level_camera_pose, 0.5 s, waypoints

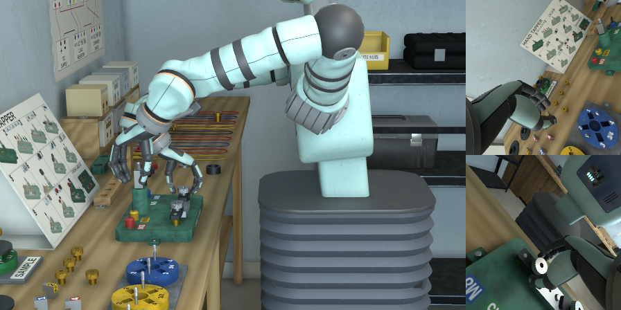R -127 553 1774, 0 100 0, 100 0 3, 34, tips 12 16 105, 20 62 106, 6 63 106. L -187 401 1360, 0 100 0, 92 0 -39, 19, tips 13 -23 105, 20 -55 105, 5 -55 105. Base. Camera 617, 0 26 97, 100 1 0
R468638694500600500600500503034t500500500i500500500m500500500 L453600590500600500592500461019t500500500i500500500m500500500 B500500500

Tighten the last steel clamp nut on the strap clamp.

R468638694500600501600500504023t500506500i500494500m500494500 Lm500499500
